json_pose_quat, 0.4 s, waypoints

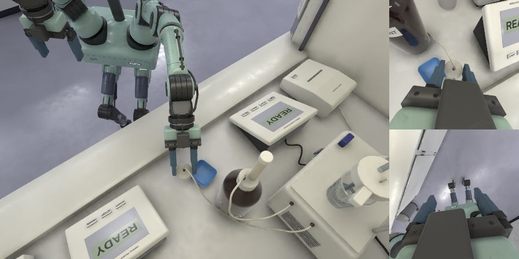R 363 24 202, 0 0 -100, 0 -100 0, 94. L 622 419 72, 68 14 -72, 21 -98 0, 44. Camera 876 449 709, -52 -2 -85, -11 99 4
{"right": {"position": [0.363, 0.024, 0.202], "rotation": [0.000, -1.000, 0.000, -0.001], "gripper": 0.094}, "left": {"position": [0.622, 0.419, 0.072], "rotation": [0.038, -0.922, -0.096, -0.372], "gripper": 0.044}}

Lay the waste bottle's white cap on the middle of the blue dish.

{"left": {"position": [0.603, 0.471, 0.064], "rotation": [0.037, -0.923, -0.092, -0.372], "gripper": 0.034}}
